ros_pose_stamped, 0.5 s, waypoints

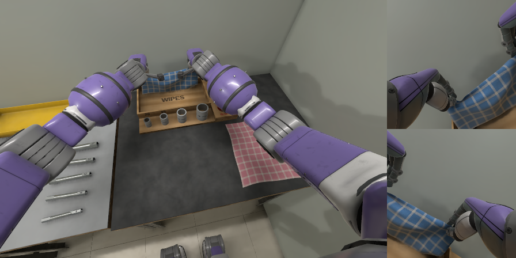R 722 -125 129, 43 0 -90, 90 0 43, 0, tips 16 42 123, 21 57 126, 4 54 125, -12 55 122. L 724 70 130, 43 0 -90, -90 0 -43, 0, tips 16 -45 122, 21 -56 126, 3 -55 125, -13 -55 121. Base. Head -11 56. Camera 132 -14 556, 55 -11 -83, -20 -98 0
right_pose: {position: {x: 0.7224, y: -0.1249, z: 0.1289}, orientation: {x: 0.691, y: 0.688, z: 0.156, w: 0.157}}
right_gripper: {position: 0.0000}
right_thumb: {thumb_x: 0.0160, thumb_y: 0.0425, thumb_z: 0.1231}
right_index: {index_x: 0.0208, index_y: 0.0567, index_z: 0.1265}
right_middle: {middle_x: 0.0036, middle_y: 0.0543, middle_z: 0.1251}
right_ring: {ring_x: -0.0123, ring_y: 0.0550, ring_z: 0.1218}
left_pose: {position: {x: 0.7244, y: 0.0702, z: 0.1297}, orientation: {x: -0.688, y: 0.691, z: -0.157, w: 0.158}}
left_gripper: {position: 0.0000}
left_thumb: {thumb_x: 0.0161, thumb_y: -0.0452, thumb_z: 0.1224}
left_index: {index_x: 0.0209, index_y: -0.0557, index_z: 0.1259}
left_middle: {middle_x: 0.0035, middle_y: -0.0553, middle_z: 0.1251}
left_ring: {ring_x: -0.0128, ring_y: -0.0550, ring_z: 0.1215}
base: {forward: 0.0000, left: 0.0000, turn_left: 0.000}
head: {pan: -0.200, tilt: 0.980}

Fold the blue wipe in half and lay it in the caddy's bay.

right_pose: {position: {x: 0.6518, y: -0.1254, z: 0.0579}, orientation: {x: 0.700, y: 0.697, z: 0.111, w: 0.110}}
right_gripper: {position: 0.0005}
right_thumb: {thumb_x: 0.0169, thumb_y: 0.0470, thumb_z: 0.1215}
right_index: {index_x: 0.0206, index_y: 0.0541, index_z: 0.1257}
right_middle: {middle_x: 0.0036, middle_y: 0.0541, middle_z: 0.1250}
right_ring: {ring_x: -0.0127, ring_y: 0.0552, ring_z: 0.1220}
left_pose: {position: {x: 0.6526, y: 0.0700, z: 0.0582}, orientation: {x: -0.697, y: 0.700, z: -0.110, w: 0.110}}
left_thumb: {thumb_x: 0.0166, thumb_y: -0.0470, thumb_z: 0.1218}
left_index: {index_x: 0.0209, index_y: -0.0543, index_z: 0.1252}
left_middle: {middle_x: 0.0035, middle_y: -0.0546, middle_z: 0.1248}
left_ring: {ring_x: -0.0128, ring_y: -0.0548, ring_z: 0.1214}
base: {forward: 0.0001, left: 0.0000, turn_left: 0.000}
